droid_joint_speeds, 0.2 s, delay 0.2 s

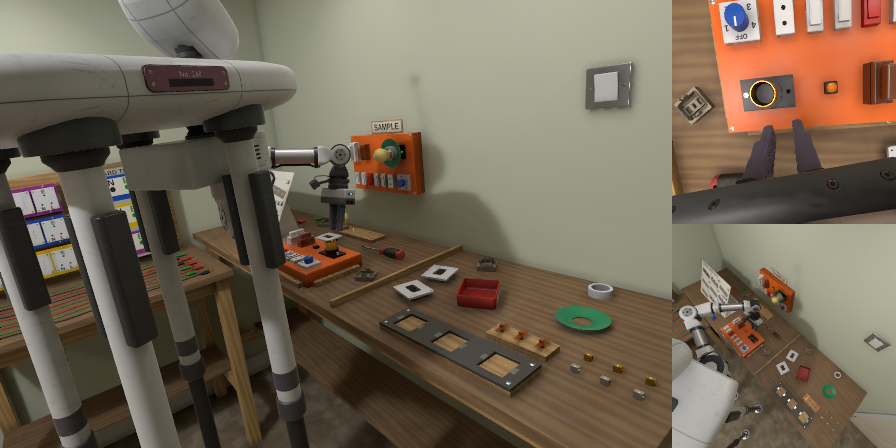R joints -61 105 91 115 68 93 -38, 634 30 117, -22 5 -97, 26 97 -1, 21. Torso joints 644. Base. Camera -395 -673 465, 80 54 -26, 53 -84 -13

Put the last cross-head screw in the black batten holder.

[-0.08, 0.07, 0.17, -0.34, -0.20, -0.39, -1.47, 0.81, 0.000, 0.000, 0.000, 0.00]
